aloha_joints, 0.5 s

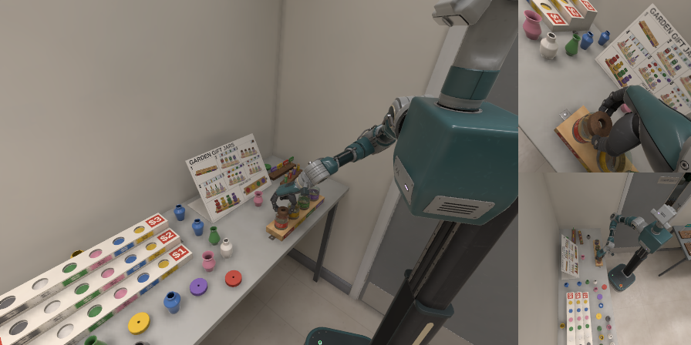R joints -10 57 -29 125 7 -62 66, 384 -239 120, 0 2 -100, 98 -18 0, 40, tips 15 19 124, 24 73 126, 7 74 125, -10 43 56, -22 42 51. Torso joints 912. Base. Camera 349 553 780, 15 -84 -53, -98 -19 3
[-0.175, 0.993, -0.504, 2.174, 0.115, -1.079, 1.154, 0.42, 0.015, 0.019, 0.124, 0.024, 0.073, 0.126, 0.007, 0.074, 0.125, -0.010, 0.043, 0.056, -0.022, 0.042, 0.051, 0.912, 0.000, 0.000, 0.000]

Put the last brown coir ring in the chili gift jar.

[-0.170, 0.983, -0.514, 2.164, 0.106, -1.085, 1.151, 0.26, 0.016, 0.034, 0.122, 0.023, 0.066, 0.125, 0.006, 0.067, 0.123, -0.011, 0.043, 0.056, -0.021, 0.041, 0.051, 0.912, 0.000, 0.000, -0.001]
